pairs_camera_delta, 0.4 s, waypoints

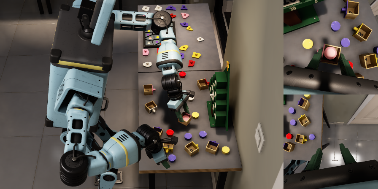R 97 273 1696, 36 56 74, 26 71 -66, 50. L 210 106 2008, 36 78 51, -56 62 -55, 47. Base. Camera 1639, -3 -67 -74

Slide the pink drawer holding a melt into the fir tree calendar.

R: position x=+0 y=+0 z=+0 | L: position x=+0 y=-6 z=-8 rotation rx=-0.3 ry=-8.0 rz=-8.6 grip=-3
